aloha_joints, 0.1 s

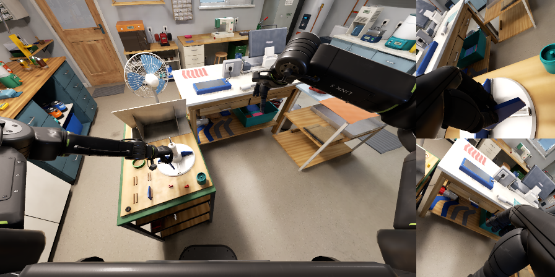R joints 99 49 -83 107 -112 81 -122, 563 -183 467, 0 0 -100, 100 0 0, 81, tips 13 -10 103, 18 89 104, 3 89 105, -11 90 102, -24 88 86. L joints 95 46 -139 100 39 -12 56, 506 197 158, 0 0 -100, -76 65 0, 1, tips 13 -31 105, 20 -44 105, 5 -45 105, -9 -36 47, -18 -35 43. Torso joints 937. Base. Head 0 49. Camera 133 0 755, 66 0 -75, 0 -100 0
[1.659, 0.806, -2.430, 1.749, 0.680, -0.206, 0.981, 0.01, 0.013, -0.031, 0.105, 0.020, -0.044, 0.105, 0.005, -0.045, 0.105, -0.009, -0.036, 0.047, -0.018, -0.035, 0.043, 1.722, 0.858, -1.452, 1.860, -1.955, 1.417, -2.130, 1.00, 0.013, -0.010, 0.103, 0.018, 0.089, 0.104, 0.003, 0.089, 0.105, -0.011, 0.090, 0.102, -0.024, 0.088, 0.086, 0.937, 0.000, 0.000, 0.000, -0.002, 0.848]

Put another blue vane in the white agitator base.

[1.662, 0.644, -2.571, 1.567, 0.687, 0.048, 0.952, 0.00, 0.017, -0.049, 0.098, 0.017, -0.032, 0.100, 0.004, -0.038, 0.101, -0.009, -0.035, 0.047, -0.018, -0.034, 0.044, 1.718, 0.859, -1.449, 1.861, -1.957, 1.417, -2.129, 1.00, 0.013, -0.010, 0.103, 0.018, 0.089, 0.104, 0.003, 0.089, 0.105, -0.011, 0.090, 0.102, -0.024, 0.088, 0.086, 0.938, 0.000, 0.000, 0.000, 0.000, 0.848]
